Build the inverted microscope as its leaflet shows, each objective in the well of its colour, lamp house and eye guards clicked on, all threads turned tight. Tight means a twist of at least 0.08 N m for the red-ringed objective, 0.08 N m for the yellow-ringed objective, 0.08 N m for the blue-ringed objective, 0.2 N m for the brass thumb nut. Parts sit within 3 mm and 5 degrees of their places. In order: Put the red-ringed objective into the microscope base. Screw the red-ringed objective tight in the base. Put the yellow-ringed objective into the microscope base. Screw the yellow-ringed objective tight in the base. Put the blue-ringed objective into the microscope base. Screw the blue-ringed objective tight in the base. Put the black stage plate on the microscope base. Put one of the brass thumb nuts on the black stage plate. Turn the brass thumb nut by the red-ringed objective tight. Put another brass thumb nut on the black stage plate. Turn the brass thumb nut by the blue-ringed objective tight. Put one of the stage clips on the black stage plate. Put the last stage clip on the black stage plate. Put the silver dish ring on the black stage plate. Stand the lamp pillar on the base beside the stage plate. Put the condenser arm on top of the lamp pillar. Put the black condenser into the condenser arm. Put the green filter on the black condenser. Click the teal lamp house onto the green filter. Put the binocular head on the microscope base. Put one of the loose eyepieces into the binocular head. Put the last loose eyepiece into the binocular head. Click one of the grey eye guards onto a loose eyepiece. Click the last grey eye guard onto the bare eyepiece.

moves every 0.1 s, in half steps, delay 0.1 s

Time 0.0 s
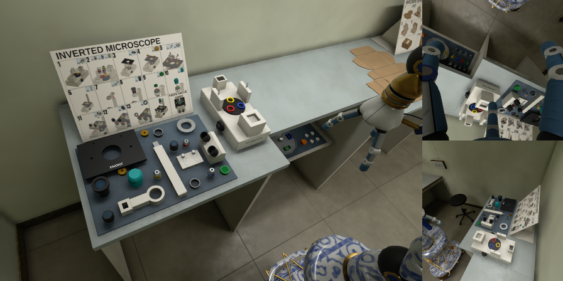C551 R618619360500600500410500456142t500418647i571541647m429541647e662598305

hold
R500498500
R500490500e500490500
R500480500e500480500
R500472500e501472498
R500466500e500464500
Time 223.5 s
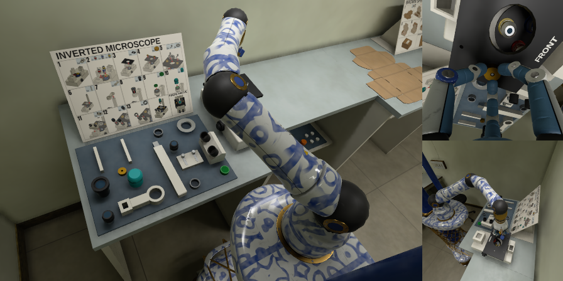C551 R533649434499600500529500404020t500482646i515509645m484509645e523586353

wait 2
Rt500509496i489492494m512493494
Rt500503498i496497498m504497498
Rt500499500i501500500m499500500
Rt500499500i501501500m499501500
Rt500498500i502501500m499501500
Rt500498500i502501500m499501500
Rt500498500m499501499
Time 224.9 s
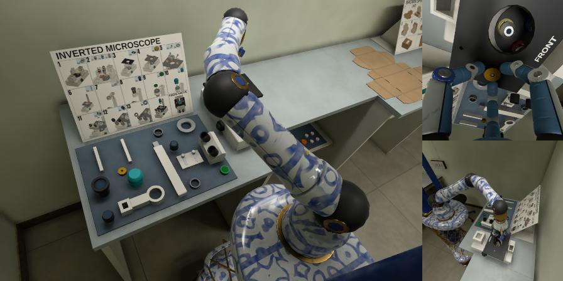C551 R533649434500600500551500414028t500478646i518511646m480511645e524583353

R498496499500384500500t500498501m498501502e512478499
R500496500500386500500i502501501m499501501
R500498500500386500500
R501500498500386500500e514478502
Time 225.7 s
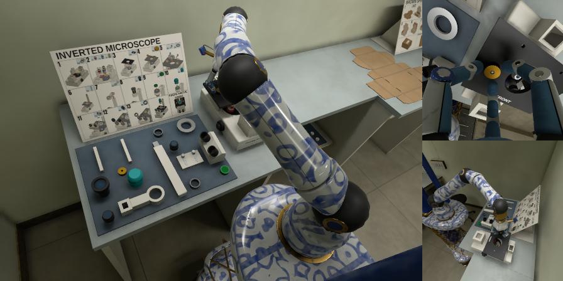C551 R533648434500600500574500567033t500475647i521512647m479513647e531573353

R502498501501386498500e519482502
R500500500501386498500
R498500499500386500500
R501498498500386500500e522480506
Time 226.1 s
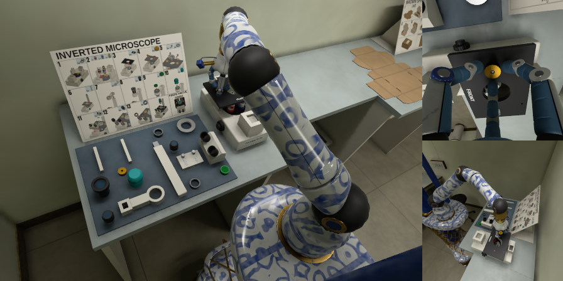C551 R533648434500600501496499600033t500475647i521512647m479513647e536568354

R502498501500386500500
R498500499500384500500
R500502500501384498500e522484506
R501504498501386498500
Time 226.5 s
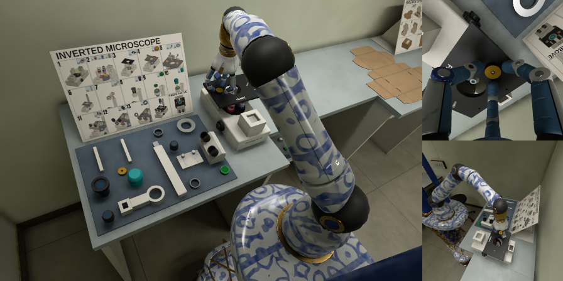C551 R533648434500600501420499560033t500475647i521512647m479513647e541564356

R500504500500394500500
R502502501500434500500
hold
hold
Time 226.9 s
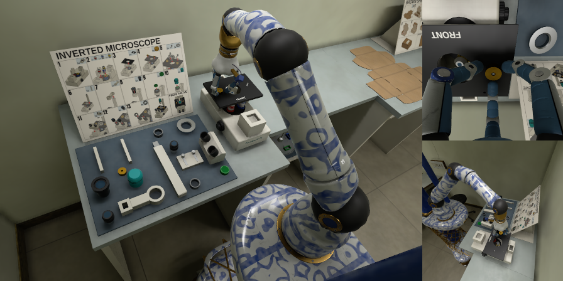C551 R533649434500600501400500502033t500475647i521512647m479513647e544562357

hold
hold
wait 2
R501502498
hold
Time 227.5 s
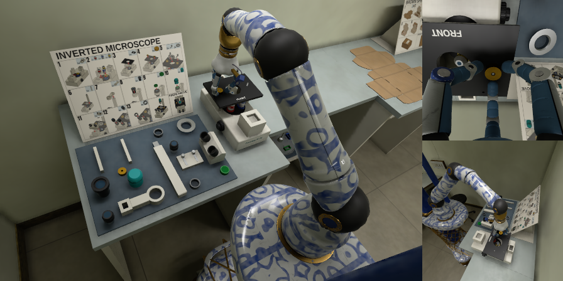C551 R533649434500600501400500502033t500475647i521512647m479513647e544562357

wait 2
Rt500506500i495497500m505497500
Rt500511500i491495500m509494500
Rt500504498i495497498m505497498
Rt500502500i499499500m501499500
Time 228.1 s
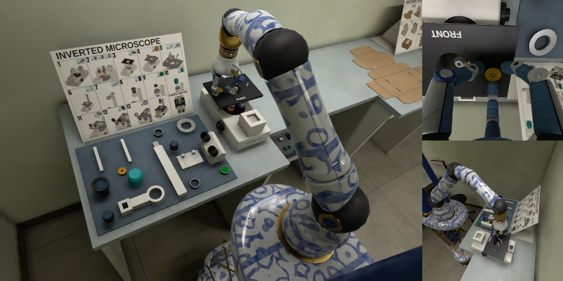C551 R533649434500600501400500502023t500482647i517510647m483510647e544562357

Rt500505498i494497497m507496497
R500498500t500511496i487492494m514492494
Rt500516493i480489489m520488489
Ri481489489m520488488
hold
R497498501
R497498501498522499500e488510501
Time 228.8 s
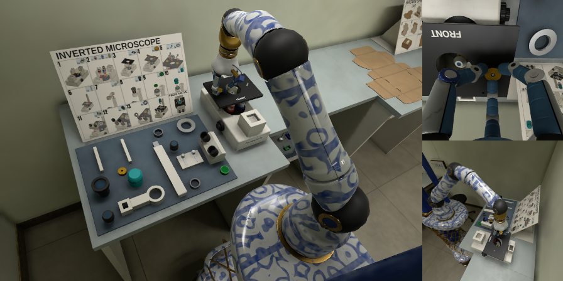C551 R533649434500600501400500502019t500483646i515509646m484509647e544562357

R497498501498564499500m520490489
R497498501500594500500
R498498499500602500500e478514491
R498498499500604500500t500516492m518488489
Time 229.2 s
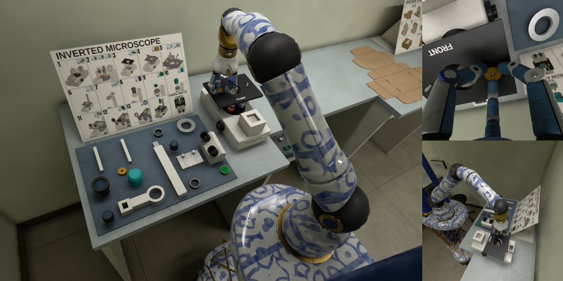C551 R533649434501600500410501543019t500483647i516508646m485510646e541564356

R498498499500602500500e477518493
R500498500502602501500
R500498500502602501500i480492489
R500498500500602500500e478520496
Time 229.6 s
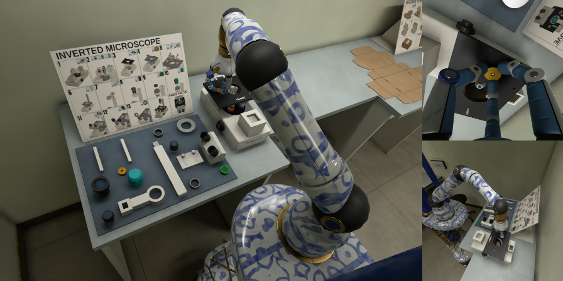C551 R533649434500600500467500594019t500483647i516508646m485509646e536568355

R500498500500602500500
R500498500500602500500
R500498500500604500500e481522498
R500498500500580500500
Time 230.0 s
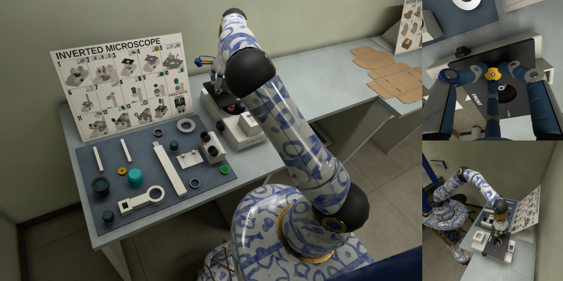C551 R533649434500600500552500585019t500483646i516509646m485509646e530573354

R500498500500536500500
R500498500500508500500
hold
Rm518487489
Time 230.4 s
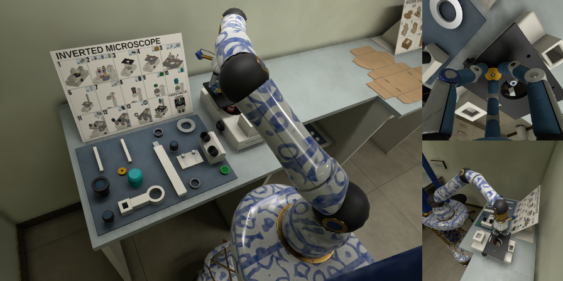C551 R533649434500600500573500569019t500483646i516508646m485510647e530574353

R502498501500506500500t500524486i470486480m528481479
R502498501502514501500t500533476i460480465m538476464
R502498501502520501500t500534476i460480464m538475463
R502498501500524500500i460480464
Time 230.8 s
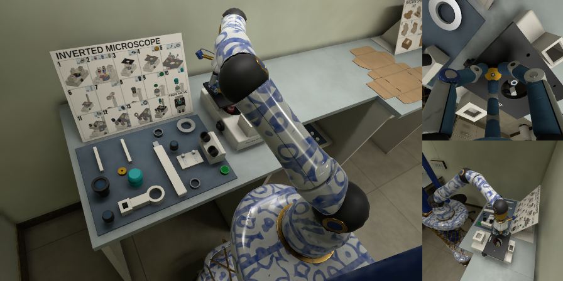C551 R533650434500600501577500564018t500484646i516508646m485510646e529574353

R502496501500524500500i459480464
R502496501500522500500
R502496501500522500500
R502496501500524500500
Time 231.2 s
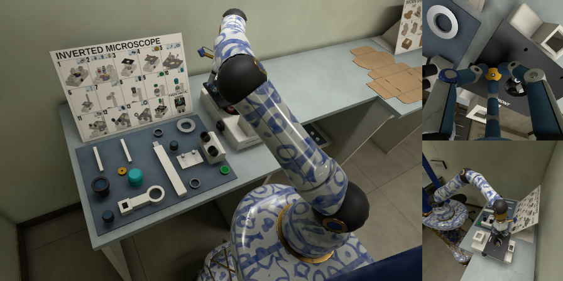C551 R533650434500600500587500549018t500484646i515508646m485509646e529575353

R502496501500524500500
R502496501500522500500e494508499
R502496501500522500500
R501496498500522500500
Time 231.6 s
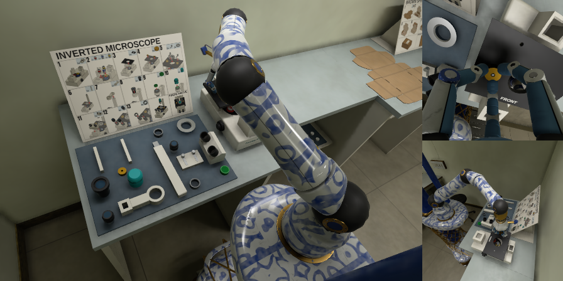C551 R533650434500600500594500533018t500484646i515509646m484509646e528577353

R503496499500522500500
R503496499500522500500
R503496499500522500500
R503496499500524500500
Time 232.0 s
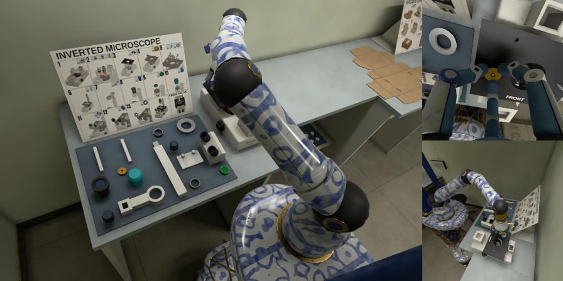C551 R533650434500600500599500516018t500484646i515509646m485509646e527577353

R503496499500524500500
R503496499500522500500
R501496498500522500500
R501496498500522500500e494510499
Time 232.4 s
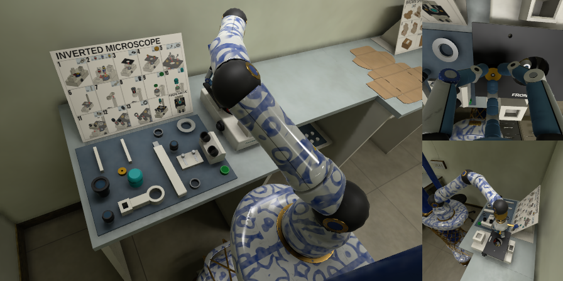C551 R533650434500600500600500499018t500484646i515509646m485509646e527578353

R503496499500522500500
R503496499500522500500
R503496499500524500500
R501496498500524500500
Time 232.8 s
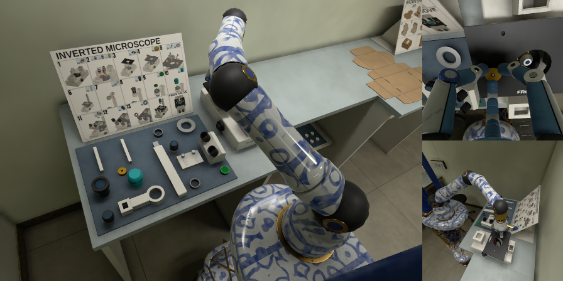C551 R533650434500600500598500482018t500484646i515509646m485509646e526580353

R501496498500522500500
R501496498500522500500
R501496498500522500500
R501496498500522500500
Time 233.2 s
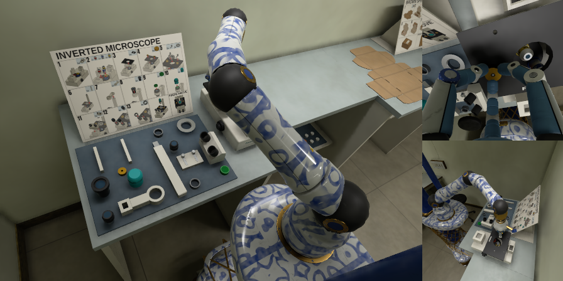C551 R533650434500600501593500464018t500484646i515509646m485509646e525581353

R501496498500522500500
R501496498500522500500
R501496498500524500500
R501496498500524500500e496508500
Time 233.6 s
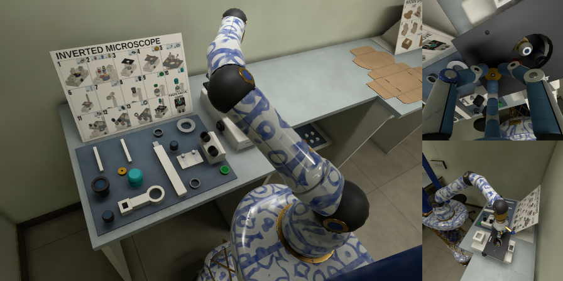C551 R533650434500600501586500449018t500484646i515509646m485509646e525581353

R501496498500522500500
R501496498500522500500
R501496498500522500500
R501496498500522500500
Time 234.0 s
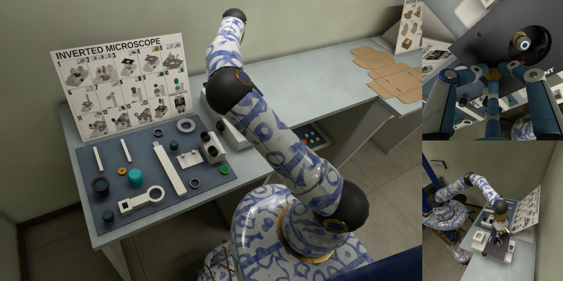C551 R533650434500600501576500435018t500484646i516507646m486510646e524583353

R501496498500518500500
Ri458483464m536473464
hold
Ri457484464m534472465
